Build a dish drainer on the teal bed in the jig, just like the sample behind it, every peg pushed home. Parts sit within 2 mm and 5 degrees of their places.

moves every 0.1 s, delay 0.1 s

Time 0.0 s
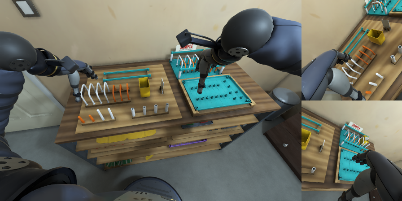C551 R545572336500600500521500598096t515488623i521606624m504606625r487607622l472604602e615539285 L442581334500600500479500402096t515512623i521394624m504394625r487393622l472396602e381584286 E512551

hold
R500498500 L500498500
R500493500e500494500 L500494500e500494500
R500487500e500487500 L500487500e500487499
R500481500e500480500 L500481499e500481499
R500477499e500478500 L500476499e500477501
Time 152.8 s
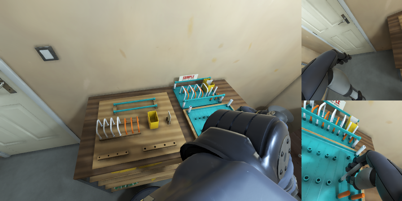C548 R638665362490599510507491599003t515539624i525560627m506554625r490534565l477539556e598611271 L386582245500600500566500425096t515512623i521394624m504394625r487393622l472396602e389585168 E459549

hold
R500516498
hold
hold
R500513497
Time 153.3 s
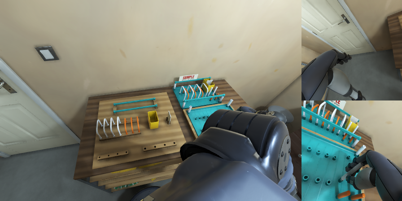C548 R639665362491599511506490599002t515539624i526560627m506554625r490534565l477539556e598611271 L386582245500600500566500425096t515512623i521394624m504394625r487393622l472396602e389585168 E459549

R500510497
R500504498
R500499499
R500497499
R500495499
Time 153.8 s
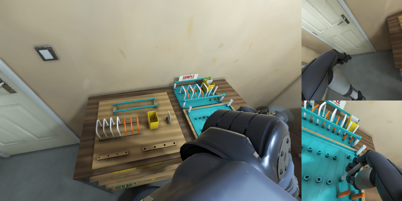C548 R638664361489599509507492599003t515539624i526560627m506554625r490534566l477539557e598611269 L385581245500600500566500425096t515512623i521394624m504394625r487393622l472396602e388585167 E459549

R500496500r501499500
hold
hold
hold
hold
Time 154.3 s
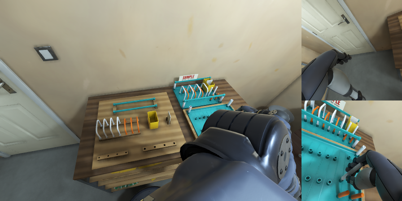C548 R637663360487599508507493599003t515539624i526560627m506554625r491533566l479539556e598610269 L385581245500600500566500425096t515512623i521394624m504394625r487393622l472396602e388585167 E459549

hold
R500496499
R500491499500501501500
R501485500500503500500r500500501
R500482501500508500500
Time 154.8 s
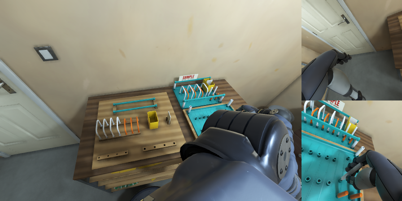C548 R637660360487599508508493599003t515539624i526560627m506554625r491533566l479539556e599610268 L385581245500600500566500425096t515512623i521394624m504394625r487393622l472396602e388585167 E459549

R498484500499519499500e492506488
R497488500498529498500e484513488
R496492502498534497500e478519495
R496496502499536497500
R496498502499536497500
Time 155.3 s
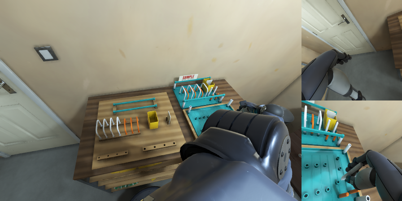C548 R637654361496599511556494583003t515539624i526560627m506554625r491533567l479539556e590616265 L385581245500600500566500425096t515512623i521394624m504394625r487393622l472396602e388585167 E459549

R496499503499536496500
R496498503499536496500
R496498502499537496500
R495498502499536496500
R495499502499536495500
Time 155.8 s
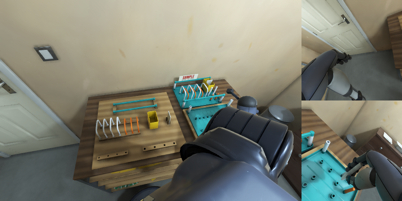C548 R635652362509599509594489531003t515539624i526560627m506554625r491533567l479539556e573627279 L385581245500600500566500425096t515512623i521394624m504394625r487393622l472396602e388585167 E459549

R496499503499536495500
R496502503500535495500
R497512503500526496500
R498522502499517497500
R499523500499508499500
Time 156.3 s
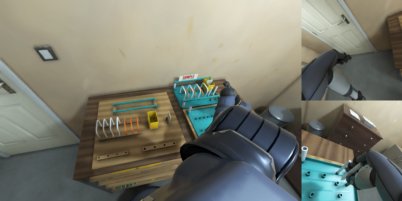C548 R634656362519598501596481479003t515539624i526560627m506554625r491533567l479539556e564628295 L385581245500600500566500425096t515512623i521394624m504394625r487393622l472396602e388585167 E459549

R500519500
R500511499
R499504500500500500500
hold
R500500500
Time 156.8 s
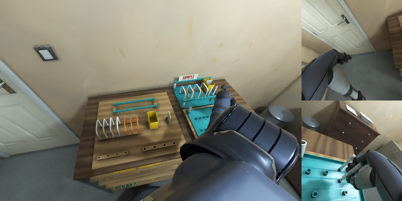C548 R634662363520598501596481477003t515539624i526560627m506554625r491533567l479539556e563628296 L385581245500600500566500425096t515512623i521394624m504394625r487393622l472396602e388585167 E459549

hold
hold
hold
R501499500
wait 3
R500502499
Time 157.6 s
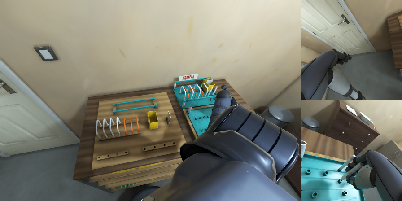C548 R634661362519598501596481477003t515539624i526560627m506554625r491533567l479539556e563628296 L385581245500600500566500425096t515512623i521394624m504394625r487393622l472396602e388585167 E459549

R501503499
R501505497
R502505497
R502505497
R501503499e503499497
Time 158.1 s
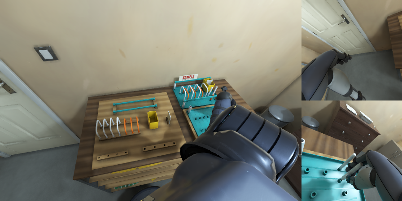C548 R635664361519598501596481477003t515539624i526560627m506554625r491533567l479539556e563628295 L385581245500600500566500425096t515512623i521394624m504394625r487393622l472396602e388585167 E459549

R500502499
hold
R500500500
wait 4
R499500500
hold
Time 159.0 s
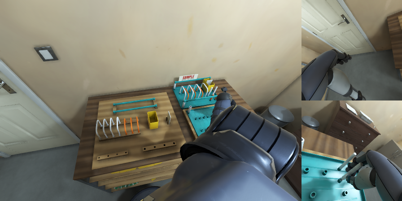C548 R635664361519598501596481477003t515539624i526560627m506554625r491533567l479539556e564628294 L385581245500600500566500425096t515512623i521394624m504394625r487393622l472396602e388585167 E459549

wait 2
R501501500
hold
R501502499
R501502499
R501503499
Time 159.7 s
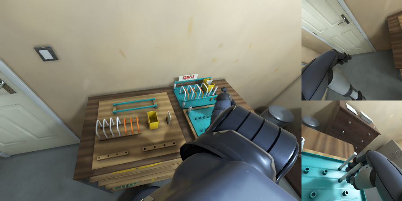C548 R635665361519598501596481477003t515539624i526560627m506554625r491533567l479539556e564628294 L385581245500600500566500425096t515512623i521394624m504394625r487393622l472396602e388585167 E459549

R500504500
R500505500
R500505500
R500505500
R500505500
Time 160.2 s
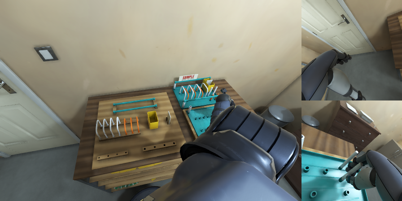C548 R635667361519598501596481477003t515539624i526560627m506554625r491533567l479539556e563628294 L385581245500600500566500425096t515512623i521394624m504394625r487393622l472396602e388585167 E459549

hold
hold
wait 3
R500501500
hold
hold
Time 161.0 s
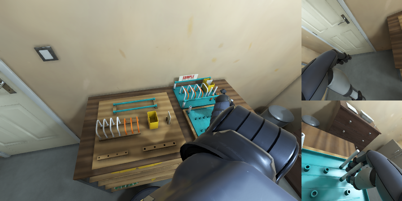C548 R635668361520598501596481477002t515539624i526560627m506554625r491533567l479539556e564628294 L385581245500600500566500425096t515512623i521394624m504394625r487393622l472396602e388585167 E459549

Rt500501500i500499500
Rt500499500i500499500
R500501500t500498500i500502500m500502500
Rt500497500i500503500m500503500
Rt500496500i500505500m500505500
Rt500492500i499507499m500509500r500502500l500500501
Rt500490500i499507498m500510500r499504500l500500502
Ri498504499r499504500
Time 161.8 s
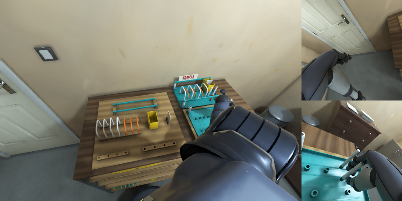C548 R635669361519598501596481477012t515535624i526565627m506559625r491534567l479539557e563628294 L385581245500600500566500425096t515512623i521394624m504394625r487393622l472396602e388585167 E459549

Ri499501500r499504500l500500502
Ri499499500r500503499
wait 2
R501500500
hold
R501497499
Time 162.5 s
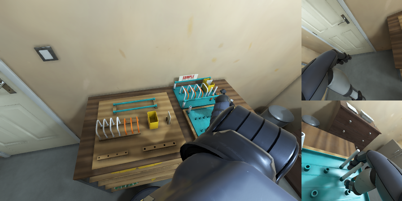C548 R635669361519598501596481477025t515527624i524568625m506567625r490540566l479539559e564628294 L385581245500600500566500425096t515512623i521394624m504394625r487393622l472396602e388585167 E459549

R501491499
R500484500
R500476500
R500471500
R501469500
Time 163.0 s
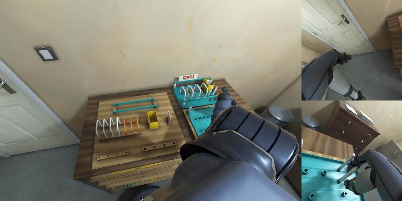C548 R635661361520598501596481477025t515527624i524568625m506567625r490540566l479539559e564628295 L385581245500600500566500425096t515512623i521394624m504394625r487393622l472396602e388585167 E459549

R500473500
R500480500
R500489500
R500495500
hold
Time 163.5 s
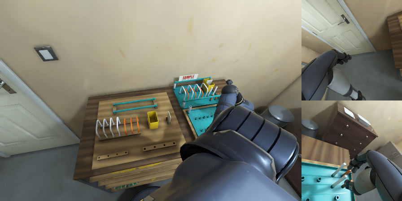C548 R635650361519598501596481477025t515527624i524568625m506567625r490540566l479539559e565627296 L385581245500600500566500425096t515512623i521394624m504394625r487393622l472396602e388585167 E459549

hold
hold
R498500503500499500500t500490501i500508500m500510501
R495500506500496500500t500482501i500517500m500518501
R486500514500489499500t500479500i500520500m500521500e500502493
R476501522501481499500e499504489
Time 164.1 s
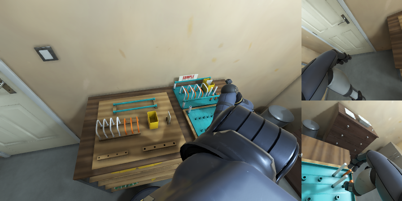C548 R634650362519598501596481480041t515519625i524575626m506575626r490540566l479539559e565627296 L385581245500600500566500425096t515512623i521394624m504394625r487393622l472396602e388585167 E459549

R467501530501474499500e497505487
R461501534501469499500e498504487
R458500534500467498500e501503485
R457501531500466498500e505501485
R458501528500466498500e509500485
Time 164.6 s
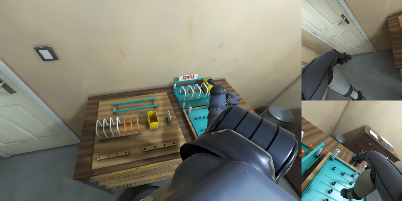C548 R617650378520597511594478526069t515505624i524589626m506589625r490540566l479539559e565629290 L385581245500600500566500425096t515512623i521394624m504394625r487393622l472396602e388585167 E459549

R458500525500466498500e513498486
R458500522500466499500e518495487
R458500520500465499500e522493489
R458500516500465498500e525490491
R458500513499466498500e529487494
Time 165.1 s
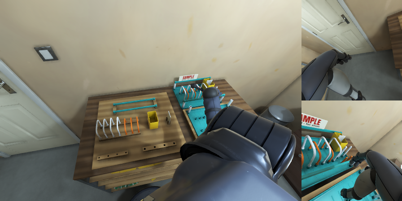C548 R594650391513597520560476576069t515505624i524589626m506589625r490540566l479539559e572627283 L385581245500600500566500425096t515512623i521394624m504394625r487393622l472396602e388585167 E459549

R458500509499466498500
R458500507499466498500
R457500503498465498500
R457500500498465498500
R458500497498466498500
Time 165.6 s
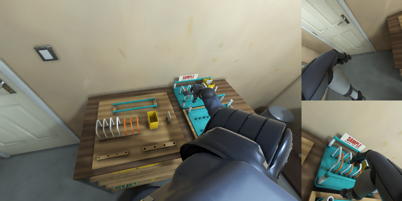C548 R568650396503597523496477597069t515505624i524589626m506589625r490540566l479539559e592615285 L385581245500600500566500425096t515512623i521394624m504394625r487393622l472396602e388585167 E459549

R458500494498466497500
R458500491497466497500
R458500488497466497500
R457500485496466497500
R457500482496466497500
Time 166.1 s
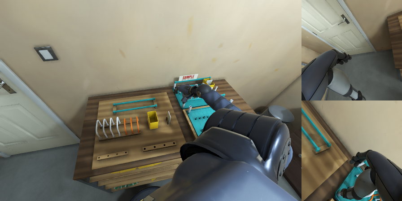C548 R548651392497598519443483581069t515505624i524589626m506589625r490540566l479539559e603601295 L385581245500600500566500425096t515512623i521394624m504394625r487393622l472396602e388585167 E459549

R457499478496466497500
R457499475496466497500
R456499471495466497500
R456499469495466496500
R457499467495467496500
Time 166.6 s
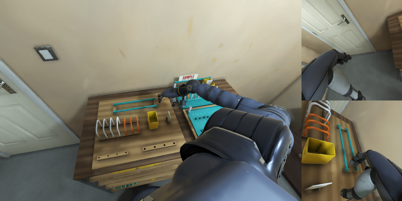C548 R522651377495600508404493527069t515505624i524589626m506589625r490540566l479539559e601588316 L385581245500600500566500425096t515512623i521394624m504394625r487393622l472396602e388585167 E459549

R460500466495469497500
R468502471496475498500
R477505478497482498500
R488510487498490499500
R495513495499496500500
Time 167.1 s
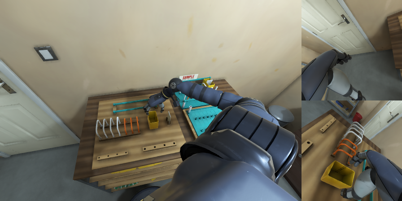C548 R506652363499600500401499485069t515505624i524589626m506589625r490540566l479539559e592593323 L385581245500600500566500425096t515512623i521394624m504394625r487393622l472396602e388585167 E459549

R499509499
hold
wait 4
R500499500
hold
hold
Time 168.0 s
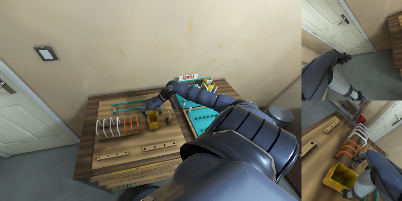C548 R505656362499600500402499481069t515505624i524589626m506589625r490540566l479539559e590595323 L385581245500600500566500425096t515512623i521394624m504394625r487393622l472396602e388585167 E459549

hold
R500504501
R500509501
R500515500
R499519500501499500500
R499518500
